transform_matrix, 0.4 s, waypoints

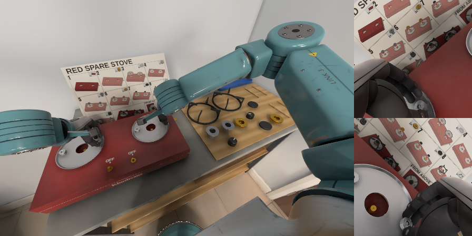R 511 -109 914, 4 -5 -100, 100 -6 4, 9, tips 10 33 123, 23 57 125, 6 58 125. L 513 141 917, 3 -5 -100, -100 -1 -3, 21, tips 15 -29 125, 24 -65 126, 7 -65 125. Base. Head -23 46. Camera 180 -31 1275, 64 -27 -72, -39 -92 0
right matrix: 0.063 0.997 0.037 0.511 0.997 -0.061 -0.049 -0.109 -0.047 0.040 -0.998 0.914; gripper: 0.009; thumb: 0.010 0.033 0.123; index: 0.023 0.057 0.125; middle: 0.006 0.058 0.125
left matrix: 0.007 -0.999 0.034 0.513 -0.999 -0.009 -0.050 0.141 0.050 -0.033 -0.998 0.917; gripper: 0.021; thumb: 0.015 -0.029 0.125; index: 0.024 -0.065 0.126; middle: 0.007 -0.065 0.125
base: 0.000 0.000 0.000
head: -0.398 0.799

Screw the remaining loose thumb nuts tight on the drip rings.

right matrix: 0.142 0.989 0.034 0.511 0.989 -0.140 -0.055 -0.111 -0.049 0.041 -0.998 0.912; gripper: 0.000; thumb: 0.023 0.059 0.112; index: 0.021 0.043 0.119; middle: 0.005 0.044 0.118
left matrix: 0.007 -0.999 0.033 0.513 -0.999 -0.009 -0.050 0.140 0.050 -0.033 -0.998 0.917; thumb: 0.015 -0.028 0.125; index: 0.024 -0.065 0.125
head: -0.396 0.800
